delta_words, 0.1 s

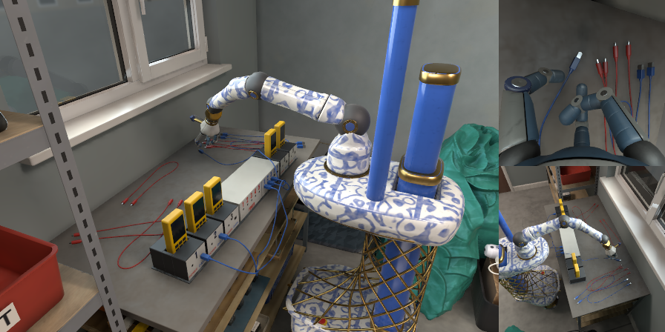R -230 678 1541, -27 87 42, 76 -8 65, 25, tips 0 -37 141, -18 -10 95, -4 2 144. Base. Camera 1501, -2 47 88, 100 4 0

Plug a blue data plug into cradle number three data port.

R left 13 down 18 away 14 cw 1 open 1t500500500i500500500m500500500 B500500500
